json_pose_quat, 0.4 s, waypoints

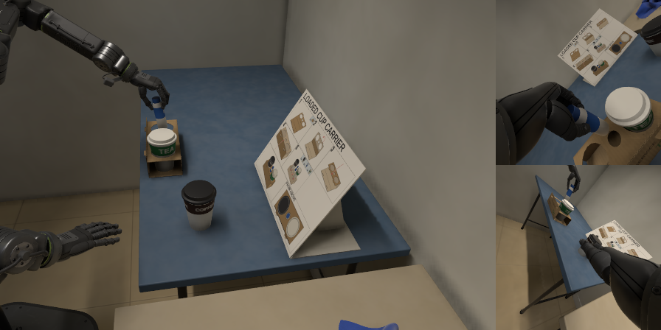R 390 -60 877, 8 19 -98, 39 90 21, 25, tips 47 87 63, 23 120 81, 4 129 85, -15 122 81, -33 101 74. L 361 516 945, 23 5 -97, -97 -10 -24, 23, tips 12 -20 104, 18 -56 105, 3 -56 105, -10 -49 102, -24 -51 92. Base. Camera 792 -603 1550, -10 81 -57, 99 15 4
{"right": {"position": [0.390, -0.060, 0.877], "rotation": [0.021, 0.204, 0.974, 0.101], "gripper": 0.025, "thumb": [0.047, 0.087, 0.063], "index": [0.023, 0.120, 0.081], "middle": [0.004, 0.129, 0.085], "ring": [-0.015, 0.122, 0.081], "little": [-0.033, 0.101, 0.074]}, "left": {"position": [0.361, 0.516, 0.945], "rotation": [0.098, -0.739, 0.663, -0.069], "gripper": 0.023, "thumb": [0.012, -0.020, 0.104], "index": [0.018, -0.056, 0.105], "middle": [0.003, -0.056, 0.105], "ring": [-0.010, -0.049, 0.102], "little": [-0.024, -0.051, 0.092]}, "base": [0.000, 0.000, 0.000]}

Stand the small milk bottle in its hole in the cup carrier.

{"right": {"gripper": 0.026, "ring": [-0.016, 0.122, 0.082], "little": [-0.034, 0.103, 0.072]}, "left": {"position": [0.359, 0.518, 0.922], "rotation": [0.096, -0.741, 0.661, -0.066], "gripper": 0.009, "thumb": [0.014, -0.049, 0.093], "index": [0.017, -0.039, 0.099], "middle": [0.003, -0.045, 0.101], "ring": [-0.010, -0.050, 0.102]}}
